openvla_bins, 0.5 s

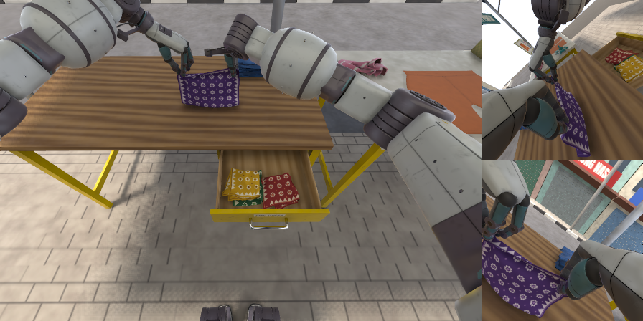R -35 -361 758, -2 35 94, -12 -93 34, 0, tips 19 48 154, 28 63 155, 6 61 153. L -234 -351 739, -2 44 90, -99 10 -7, 0, tips 17 -48 153, 28 -63 155, 6 -66 155. Base. Head 0 56. Camera 1407, 0 -56 -83

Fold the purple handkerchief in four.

130 166 135 134 128 129 0 128 128 128 128 128 128 128 128 128 129 167 136 132 138 149 0 128 128 128 128 128 128 128 128 128 128 128 128 128 128
